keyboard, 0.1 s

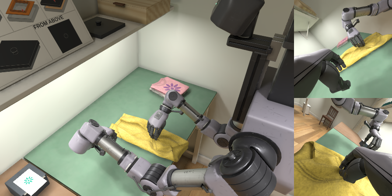R 58 908 848, -10 99 -12, -65 -16 -74, 0, tips 16 46 121, 22 60 126, 5 57 125, -11 52 122, -29 53 109. L -167 844 738, 12 96 24, -43 27 -86, 39, tips 15 -20 124, 23 -74 125, 5 -74 125, -13 -74 122, -34 -75 109. Base. Camera 938, 0 61 79, 100 -1 0

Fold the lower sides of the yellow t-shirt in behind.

R> a1 r1 s3
